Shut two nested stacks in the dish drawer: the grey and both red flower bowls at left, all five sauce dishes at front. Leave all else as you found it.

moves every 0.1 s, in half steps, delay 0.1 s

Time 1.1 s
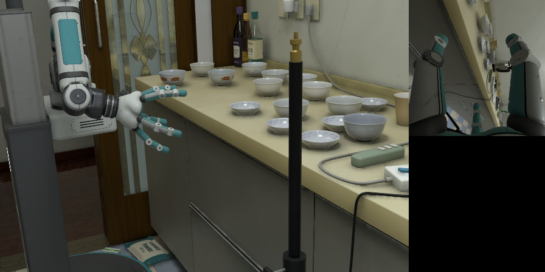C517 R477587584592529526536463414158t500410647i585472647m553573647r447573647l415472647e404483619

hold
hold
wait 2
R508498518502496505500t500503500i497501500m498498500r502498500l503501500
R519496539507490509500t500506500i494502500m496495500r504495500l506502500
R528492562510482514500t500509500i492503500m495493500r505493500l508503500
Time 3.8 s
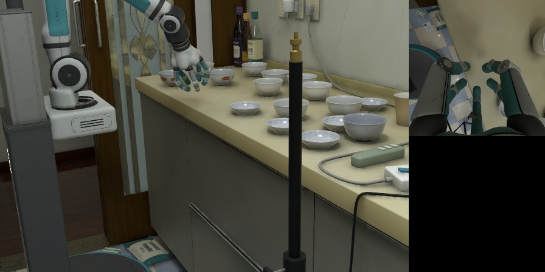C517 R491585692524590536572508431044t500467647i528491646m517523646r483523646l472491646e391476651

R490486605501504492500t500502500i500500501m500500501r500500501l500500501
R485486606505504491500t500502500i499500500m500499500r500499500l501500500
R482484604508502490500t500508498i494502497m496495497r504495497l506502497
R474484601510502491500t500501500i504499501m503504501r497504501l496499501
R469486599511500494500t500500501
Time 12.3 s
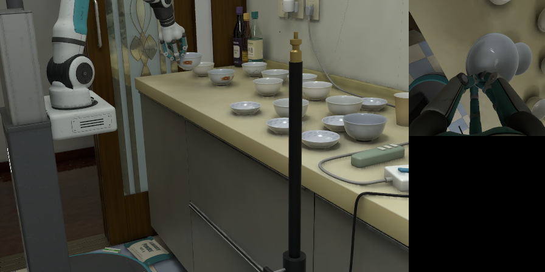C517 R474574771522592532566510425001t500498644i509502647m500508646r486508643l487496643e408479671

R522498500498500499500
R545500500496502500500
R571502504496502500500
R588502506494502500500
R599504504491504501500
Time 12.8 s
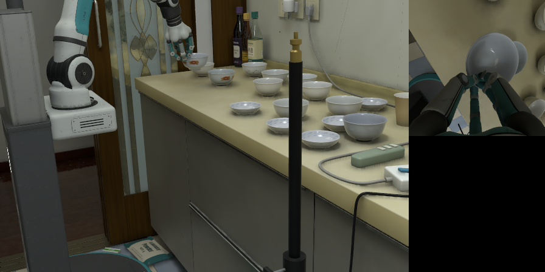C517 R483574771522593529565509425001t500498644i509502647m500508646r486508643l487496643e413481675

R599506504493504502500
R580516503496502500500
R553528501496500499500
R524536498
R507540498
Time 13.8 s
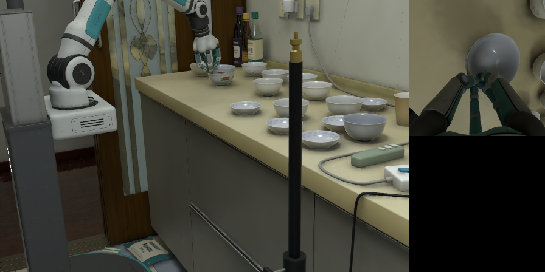C517 R507587773521595523564504423001t500498644i509502647m500508646r486508643l487496642e429492688

R499498497500500500500t500519485i469506473m485473473r518482482
Rt500510491i478503482m490481483r514487489l516505490
Rt500494499i496498494m502497495r506497498l504501499
Rt500488502i508494500m509507500r501505503l496498504
Rt500485503i508494501m510508502r501506504l495499504
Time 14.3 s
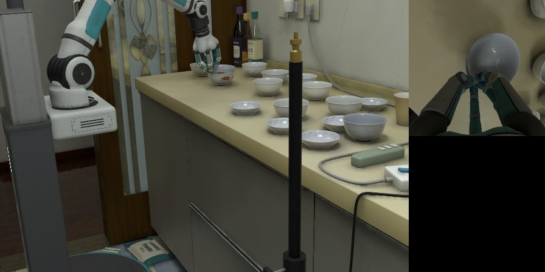C517 R507588773521595522564504423002t500497643i510501646m501508645r486508643l486495643e429492688

Rt500485504i505495501m509507503r501507503l496499503
Rt500487503r503505502
Rt500491502r504505500
Rt500492502i502499500m501502500r504505500l499500499
R499498497504504500500t500490501i505498500m503504500r502508499l496499499
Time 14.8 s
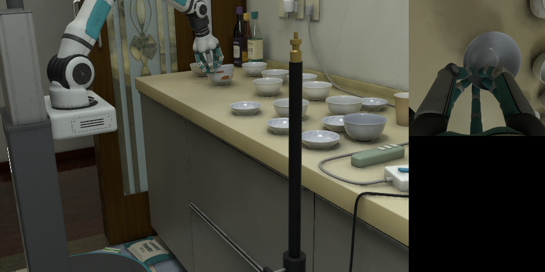C517 R507587773521595522564504423025t500479646i517495646m511515647r487516648l481494648e429492688

R500496496508508497500t500488500i508497500m505507500r498510499l493498499
R500494494508510497500t500486499i510496500m506508500r494512499l490497500
R501492496508508497500t500489499i508497500m505507500r494507499
R501492496510508497500t500493500m503504500r496501500
R500492496510510497500r498497500
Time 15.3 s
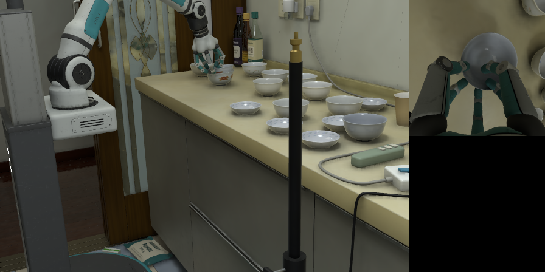C517 R507587773525593526559507419049t500463646i527491646m517523647r484528646l472491647e427490686

R500494496508510497500t500500501
R500494496508508497500t500504501
R501492496510508497500t500507500
R500492494510508495500t500507500
R497486492511504494500
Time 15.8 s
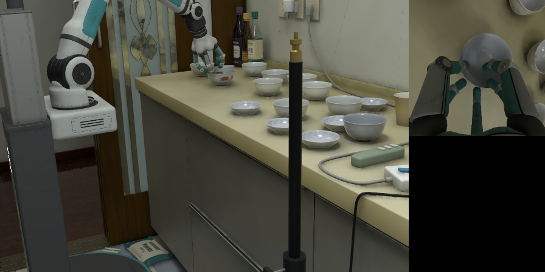C517 R508585772529590532552513415049t500465647i529490646m518525647r482525646l470491647e425488684

R493476491512502490500
R496466494511500489500
R497464497510500491500
R499474497507500494500
R499488497
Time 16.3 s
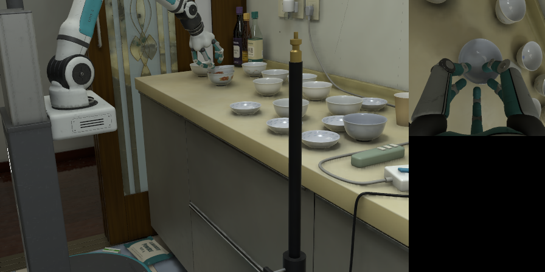C517 R507579772537584540551517416046t500469647i529490646m518525647r482525646l470491647e420484679

R501494498
hold
hold
R498498493t500501500l501500500
R501496475503504499500t500504500i497501500m498497500r501498500l504501500
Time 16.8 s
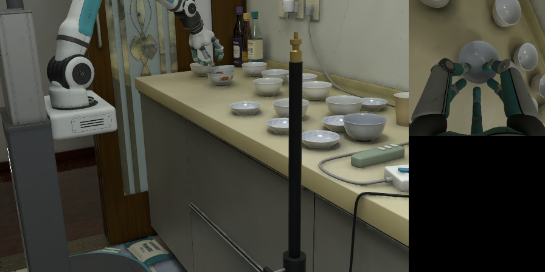C517 R508578772538583540552517416046t500469647i529490646m518525647r482525646l470491647e420484678

R505494453504506495500t500505500i496502500m497496500r502497500l505501500
R509494426505510493500t500505500m497496500r502497500l505502500
R512494406507514494500i496501500m498497500r502497500
R515494394507516492500r502497500
R514496390507518492500t500504499i496501499m497496498r502497499l505501498
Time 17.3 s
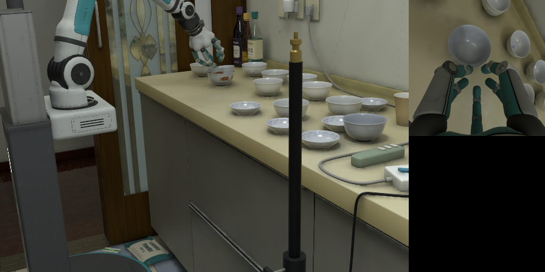C517 R510577757544580541546519413037t500475647i525492646m515521647r484522646l476492647e415480670

R514496390505520491500t500501500i499500500m500499500r501498500l501500500
R516496391505520491500
R516498391505520491500m501501501
R517502389506522489500t500499500
R517504389504522489500
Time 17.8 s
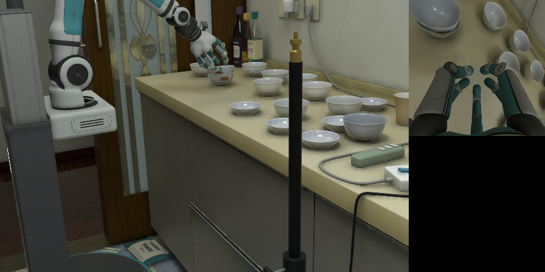C517 R514576728557573537532521408033t500476647i523492646m514519647r485520646l478493647e405477658

R519504389504522491500
R521504388504522491500
R521506388504524489500
R520510386504524489500
R522510386502524490500
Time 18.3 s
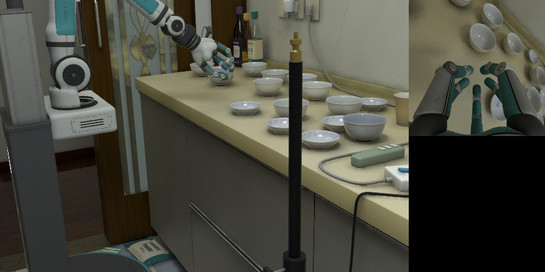C517 R519577699571566527514524404033t500476647i523492646m514520647r485520646l477493647e398476653

R524508387500526494500
R524508387500526494500
R524510387500524496500
R524512387499524497500
R525510390500526500500
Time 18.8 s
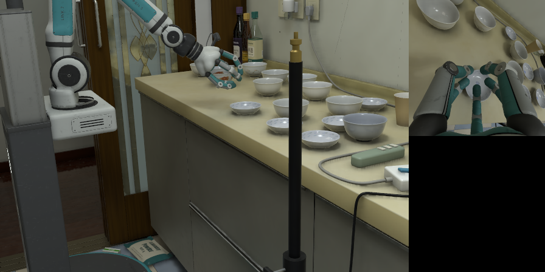C517 R525580670579560511495525403033t500476647i523492646m514520647r485520646l477493647e399476652

R525510390499526502500
R527508390499524504500
R527508390500522506500
R527508390499522508500
R527508390499522508500
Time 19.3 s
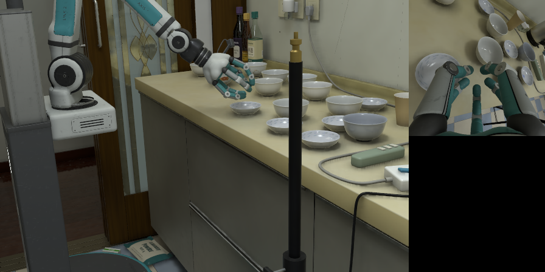C517 R532583641578562494473525407033t500476647i523492646m514520647r485520646l477493647e407477651

R525508394502520507500
R523508400502518505500
R519506417500514504500
R511502438500510504500
R503500463499506502500
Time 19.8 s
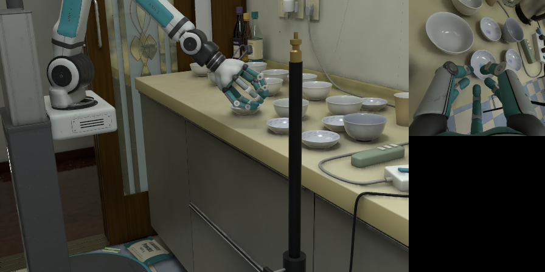C517 R539585615572567482456523413033t500476647i523492646m514520647r485520646l477493647e417479646

R500498483500504500500
hold
hold
hold
hold
hold
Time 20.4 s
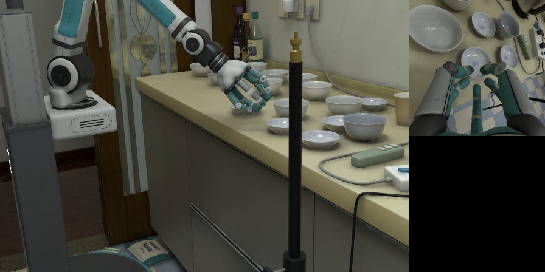C517 R540585610570568480453523415033t500476647i523492646m514520647r485520646l477493647e419480645

R499500502
hold
hold
hold
R503514499500500500500
R508532497
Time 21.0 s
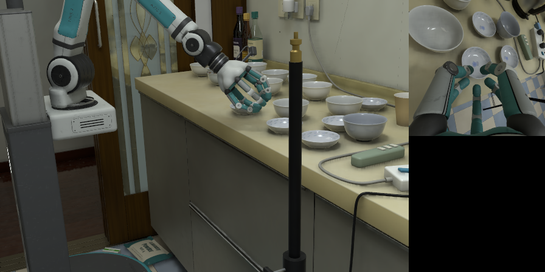C517 R540586610571568480453523415033t500476647i523492646m514520647r485520646l477493647e419480645

R512544496
R512544496
R512538496
R513528494
R513518494
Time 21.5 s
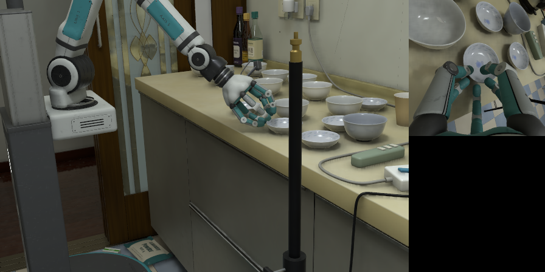C517 R544597609570568480453523415033t500476647i523492646m514520647r485520646l477493647e428483642

R512512496t500502500i499501500m499498500r501499500l502501500
R507506498t500505500i496502500m497496500r503497500l505502500
Rt500505500
R497500501t500505500i496501500m496496500r503496500l505502500
R496502500t500505500i495501500m496496500r503496500l501500500
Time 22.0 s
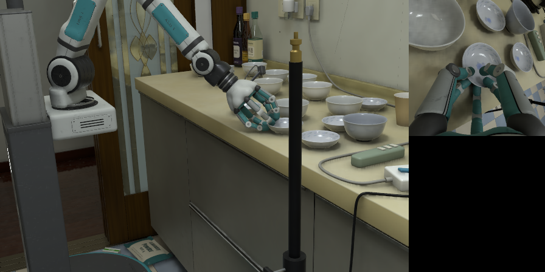C517 R546600608570568480453523415026t500480647i520494646m512516647r487518647l481494647e432485641

Rt500505500m497495500r503496500
R498502499t500505500i495502500m496495500r500499500
R498502499t500506500i495502500m496495500r499500500
Rt500506500i495502500m496495499
Rt500506500i495502500m495495499
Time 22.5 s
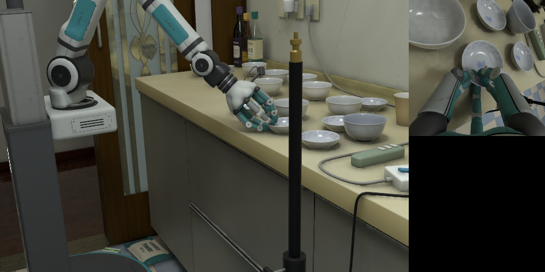C517 R546600609570568480453523415014t500488647i514496647m508510648r488515647l481494647e433485641

Rt500506499i494502499m495494501
Rt500506499i494502499m496494501
Ri492502501
Ri491502501m497494499r502499500l502500500
Rt500511493i485504489m491485490r509489493l513504493
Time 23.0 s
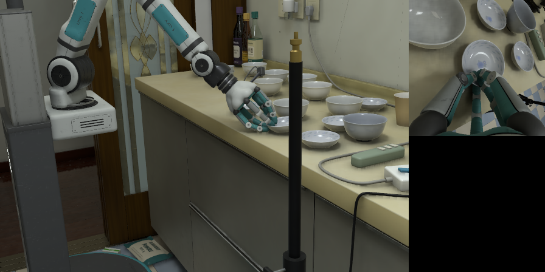C517 R546601609570568480453523415008t500492648i511497651m504507650r488516647l481494647e433485641

Rt500518487i474508477m485476480r515481485l523507485
Rt500519487i473508475m484475478r516480484l524508484
Rt500517488i474507479m486476480r515482485l521507486
hold
Rt500516489
hold
R497494501
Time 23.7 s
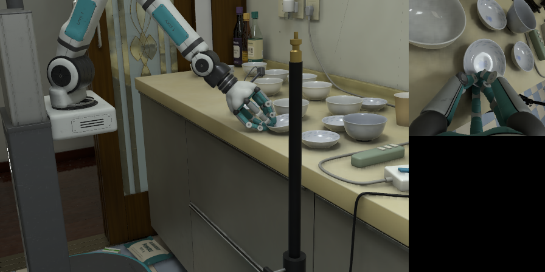C517 R546601609570568480453523415002t500495646i510499647m501505649r489512645l485495645e433485641

R497478501
R496458500
R489450502501498503500
R482454508500496506500t500517488i473506479m485475478r516482484l522507485
R479456509497496507500t500519486i470507476m483473475r517479481l525508482
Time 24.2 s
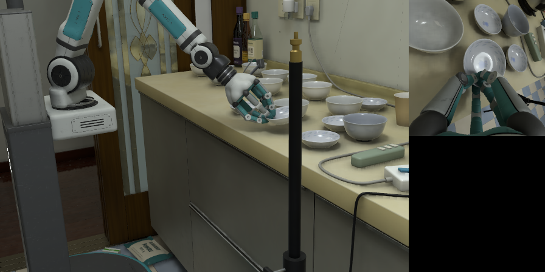C517 R545594609570569480453523414002t500495646i510499647m501505649r489512645l485495645e428483642

R473458531498492506500t500521485i468508473m481470472r519477479l527509480
R464458561498486506500t500522483i467508471m481469469r520476477l528509478
R459464585498480506500m481469470r520477478
R459472596498478506500t500522484
R469488597496476505500
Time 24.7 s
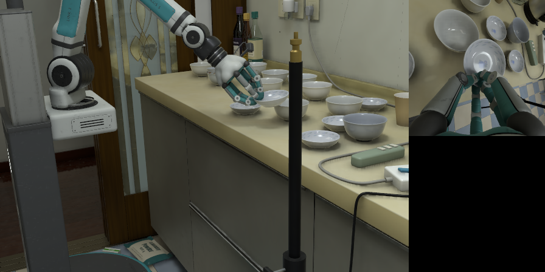C517 R537583621568572486461518410001t500496645i509500647m501505648r489511645l486496645e414478647

R480504597497476503500
R489516584499478504500
R497520563499482504500
R500516539499488502500
R501508520
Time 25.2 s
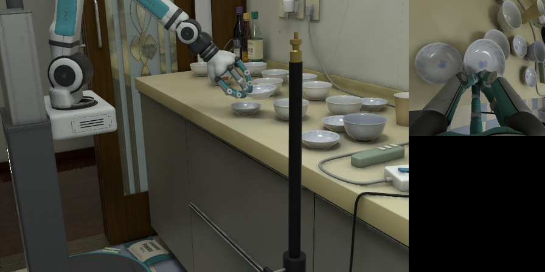C517 R532585644566575497479514403001t500496645i509500647m501505648r489511645l486496645e408477651

R500500506500498500500
R499498502
hold
hold
R487502517500496506500
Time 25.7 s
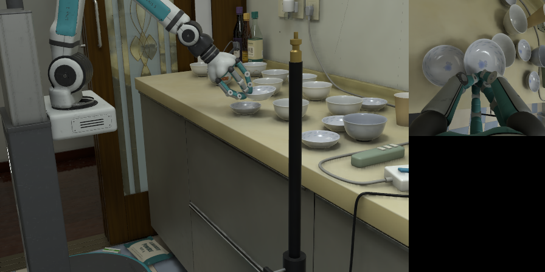C517 R532586647566575498482514403001t500496645i509500647m501505648r489511645l486496645e409477651

R474504535499492513500
R461508552499490519500
R456512558500488523500
R465518547501488520500
R478526530502492511500
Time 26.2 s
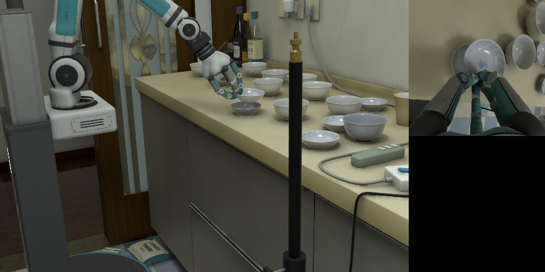C517 R524589658554584503488511401001t500496645i509500647m501505648r489511645l486496645e407477652

R491530514500496506500
R497524503
R499512497
R499502497
hold
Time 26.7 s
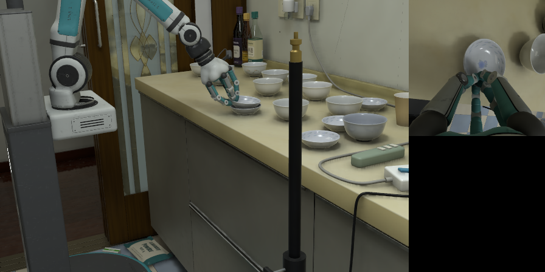C517 R522595661550586504491510401001t500496645i509500647m501505648r489511645l486496645e410477653

R498498499
Rt500521484i468508472m481470470l528509479
Rt500513490i476505481m487478481r515483485l521507486
Rt500498498i493499493m501497495r507494496l508502496
Rt500487502i506495499m509509499r501503501l498499502
Rt500486502i507496500m511512501r500504502l497499502
Rt500486502i505497500m507509500r500504501l497499501
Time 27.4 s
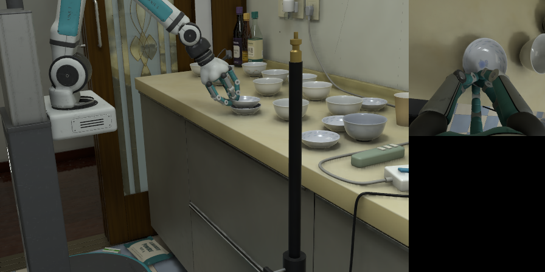C517 R521595661550586504491510401005t500492645i513497646m503506646r489512645l485495646e410477653

Rt500490501m504505500r500503501
Rl499499500
R500500500501500498500t500495500i503499500m502502500r500503500l498499500
R498498499501502496500t500493500i506498500m503505500r498506500l494498500
R496494499504504495500t500489500i508497500m505507500r495509499l492497500
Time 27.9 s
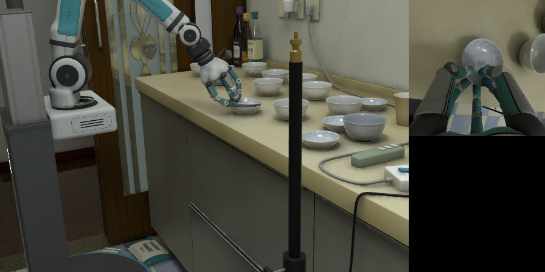C517 R522595661551586504491510401026t500477646i518494646m511515647r488516647l481494647e410477653

R496492499505506493500t500487500i510497500m506509500r493511499l491497500
R496494499505506493500t500490499r494510498
R496494499503506493500t500499500r497503500
R496492499503506493500t500505500r500498500
R496492499505504491500t500506501
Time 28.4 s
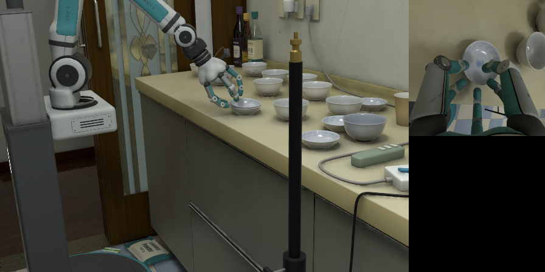C517 R521593661556583504486514402052t500463646i529491646m518524647r480529646l471490647e407477652

R494494498505504493500
R494494498505506493500
R496494500505506491500
R496490499504502489500r500500501
R496486499501500485500
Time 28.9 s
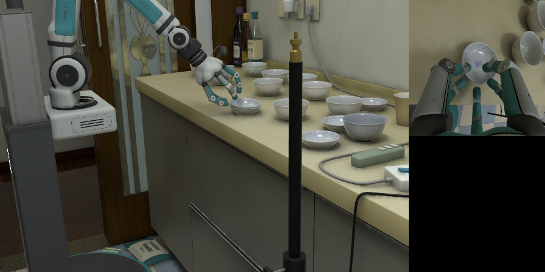C517 R520592661562578505483520404047t500469647i529491646m518525647r482525646l470490647e404477652

R497478497501500485500
R501472498501500485500
R501478498
R501488498501500496500
R501494498501500498500
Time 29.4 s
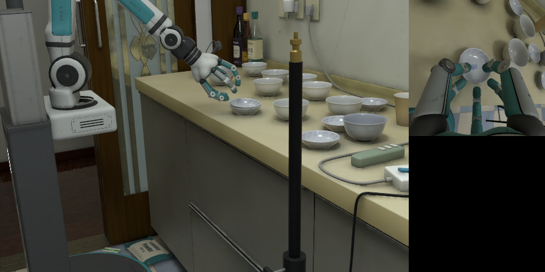C517 R520586661571571505485522404047t500469647i529491646m518525647r481526647l470490647e398476652

hold
hold
hold
R508496479500504500500t500502500i499500500m499499500r502498500l502501500
R519490456500510500500t500506500i496501500m497496500r503495500l506502500
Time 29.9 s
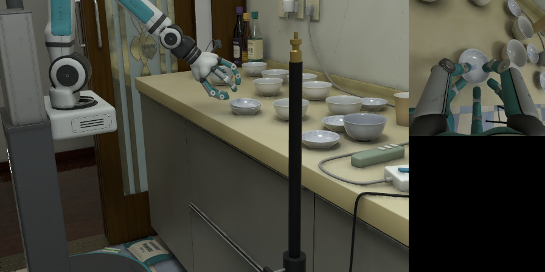C517 R520585661571570505484522404047t500469647i529491646m518525647r481525647l470490647e398476652

R529488434501514498500r503495500
R538488418501518498500t500504500i496501500m497496500r503496500
R542488407500520496500t500502499i498501499m498498499r502497498l503501498
R544490401498520495500t500506497i493502497m496494497r505493496l508503496
R543494399498520495500t500501500i498501500m500499500r501500500l501500500
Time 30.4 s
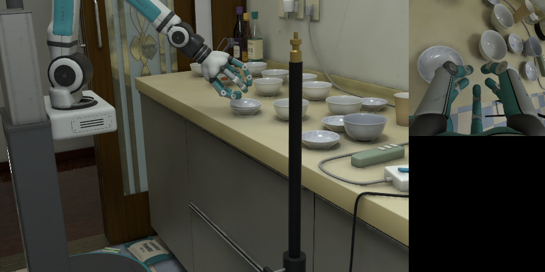C517 R530582641573569494471523407033t500476646i525492646m514520646r486519646l477493646e403477651

R544498397498520493500t500499501
R544502397499520491500r498503502l497499502
R544504397497518490500
R541506398498516493500
R541506398499514497500
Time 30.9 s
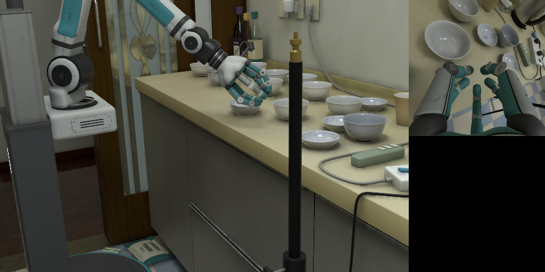C517 R542583614575564480457524413033t500476647i523493646m514519646r486520647l478493647e417479646

R541506398498514499500
R540506402500514500500
R533506414500512500500
R527504429501510503500
R522502438501508503500
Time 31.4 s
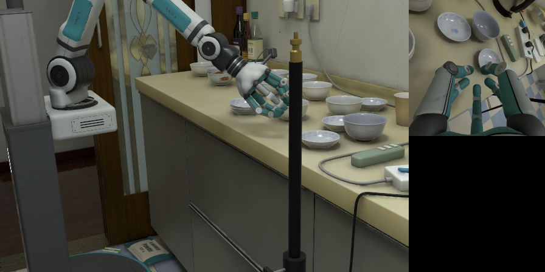C517 R553585589571564472446524419033t500476647i523493646m515520646r486520647l477493647e430485638

R520502443501508503500
R516502453501506503500
R509500471499504502500
R502498488
hold
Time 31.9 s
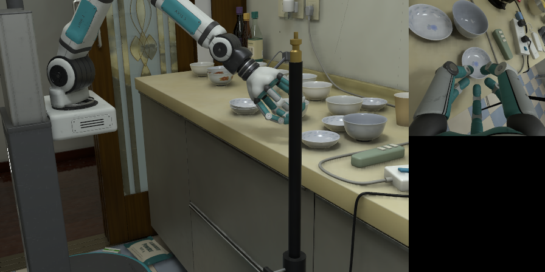C517 R558586577568566469442523422033t500476647i523493646m515520646r486520647l477493647e437489632

hold
hold
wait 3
R496496500
hold
hold
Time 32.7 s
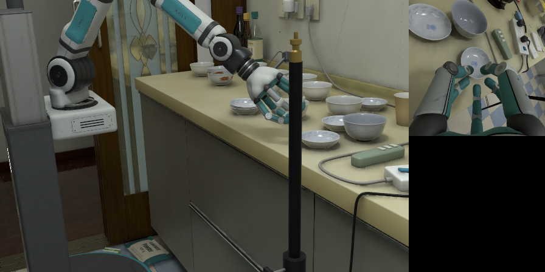C517 R558585577568566469442523422033t500476647i523493646m515520646r486520647l477493647e437489632

R500502500
R503514499
R506528496
R507540494
R507544492
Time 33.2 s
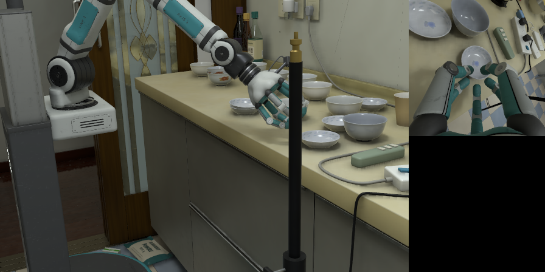C517 R559590576568566469442523422033t500476647i523493646m515520646r486520647l477493647e439490631

R510536491
R512526492
R511518494
R511512494t500502500i499500500m499499500r501499500l502501500
R506504496t500505500i496501500m497497500r503496500l505502500
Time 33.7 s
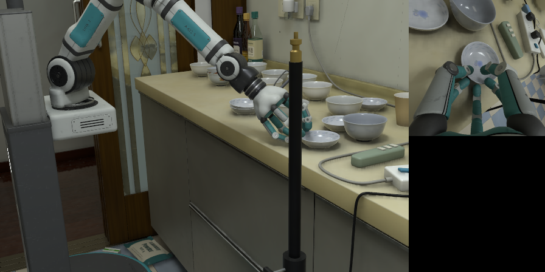C517 R562599574568566469442523422033t500476647i523493646m515520646r486520647l477493647e445495628

R500502500t500505500
Rt500505500i496501500m497496500r503496500l505502500
R495500502t500505500i496501500m497496500r503496500l506502500
R496500500t500505500i496501500m497496500r503496500l501500500
R497502501t500505500i496502500m496496500r503495500
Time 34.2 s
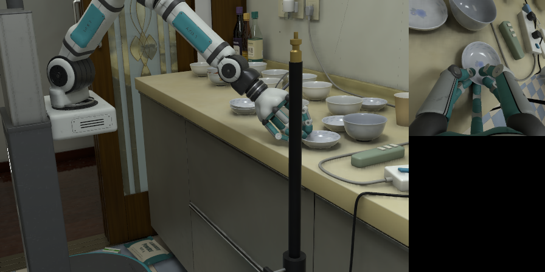C517 R563600574568566469442523422021t500483647i518494646m512515647r489515647l483495648e446496628

R497502501t500506500i496502500m496496500r500499499
Rt500506499i495502500m496496499r500500499
R497500501t500506499i495501500m495495499
Rt500506499i495501500
Rt500506500i494502500m496496500
